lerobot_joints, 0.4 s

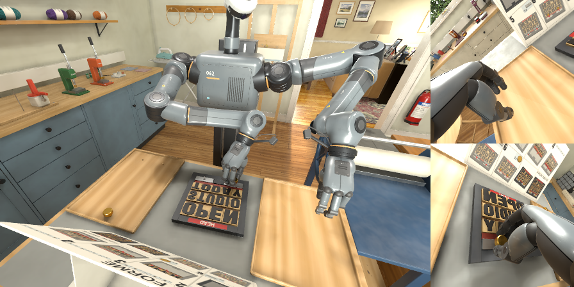R joints 74 13 -85 107 44 -110 132, 432 129 48, 0 0 -100, 90 -43 0, 19, tips 17 29 123, 25 64 125, 6 65 124, -14 43 56. L joints 44 113 -64 129 63 -34 52, 513 389 113, 0 0 -100, -100 1 0, 39, tips 16 -18 124, 26 -74 125, 6 -74 125, -13 -40 66. Torso joints 658. Base. Camera 945 201 538, -80 -23 -55, -29 96 2
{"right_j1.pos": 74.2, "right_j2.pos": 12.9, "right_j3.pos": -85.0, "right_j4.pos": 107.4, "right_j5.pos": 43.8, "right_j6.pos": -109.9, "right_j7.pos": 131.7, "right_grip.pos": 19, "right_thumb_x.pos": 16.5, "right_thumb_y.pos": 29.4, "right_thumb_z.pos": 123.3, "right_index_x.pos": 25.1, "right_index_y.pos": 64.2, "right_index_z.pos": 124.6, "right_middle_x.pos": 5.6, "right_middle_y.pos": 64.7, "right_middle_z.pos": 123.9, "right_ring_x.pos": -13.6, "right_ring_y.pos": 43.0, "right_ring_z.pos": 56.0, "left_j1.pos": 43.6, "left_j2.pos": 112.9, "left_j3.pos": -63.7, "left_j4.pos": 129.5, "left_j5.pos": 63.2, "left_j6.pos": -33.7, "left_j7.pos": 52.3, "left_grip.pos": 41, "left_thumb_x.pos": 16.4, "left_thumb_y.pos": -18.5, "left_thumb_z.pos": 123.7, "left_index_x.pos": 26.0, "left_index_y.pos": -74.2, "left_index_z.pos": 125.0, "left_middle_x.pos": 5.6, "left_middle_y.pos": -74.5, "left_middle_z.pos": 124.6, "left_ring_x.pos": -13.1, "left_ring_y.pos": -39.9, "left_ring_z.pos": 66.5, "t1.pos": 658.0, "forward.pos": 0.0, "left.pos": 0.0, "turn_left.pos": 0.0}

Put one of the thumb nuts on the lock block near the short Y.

{"right_j1.pos": 74.8, "right_j2.pos": 15.6, "right_j3.pos": -82.7, "right_j4.pos": 108.1, "right_j5.pos": 48.9, "right_j6.pos": -105.9, "right_j7.pos": 129.3, "right_grip.pos": 4, "right_thumb_x.pos": 18.2, "right_thumb_y.pos": 36.2, "right_thumb_z.pos": 121.8, "right_index_x.pos": 24.6, "right_index_y.pos": 59.8, "right_index_z.pos": 123.6, "right_middle_x.pos": 5.6, "right_middle_y.pos": 61.8, "right_middle_z.pos": 123.4, "right_ring_x.pos": -13.5, "right_ring_y.pos": 43.1, "right_ring_z.pos": 56.0, "left_j1.pos": 43.8, "left_j2.pos": 112.9, "left_j3.pos": -63.6, "left_j4.pos": 129.5, "left_j5.pos": 63.5, "left_j6.pos": -33.9, "left_j7.pos": 52.1, "left_grip.pos": 41, "left_thumb_x.pos": 16.5, "left_thumb_y.pos": -18.6, "left_thumb_z.pos": 123.7, "left_index_x.pos": 25.7, "left_index_y.pos": -73.9, "left_index_z.pos": 125.0, "left_middle_x.pos": 5.6, "left_middle_y.pos": -74.3, "left_middle_z.pos": 124.6, "left_ring_x.pos": -13.3, "left_ring_y.pos": -39.9, "left_ring_z.pos": 66.1, "t1.pos": 656.8, "forward.pos": -0.1, "left.pos": 0.0, "turn_left.pos": 0.0}
